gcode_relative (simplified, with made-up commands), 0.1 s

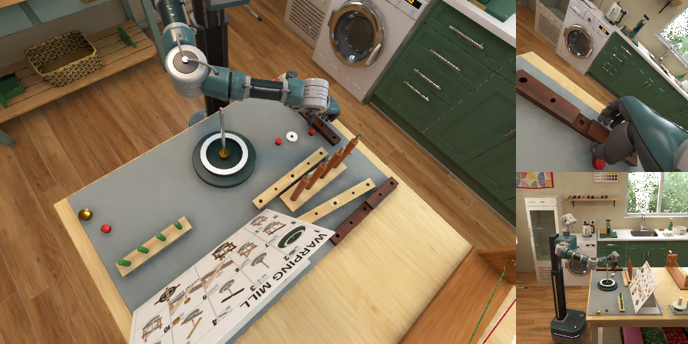R 503 176 36, 0 0 -100, -27 96 0, 40, tips 15 19 124, 21 74 126, 4 74 125, -12 75 122, -28 77 109. Base. Camera 882 -275 726, -35 24 -91, 40 91 9

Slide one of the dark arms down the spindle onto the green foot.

G91 G1 X-0.4 Y-0.2 Z-2.4 A0.0 B0.0 C0.0 S39.6
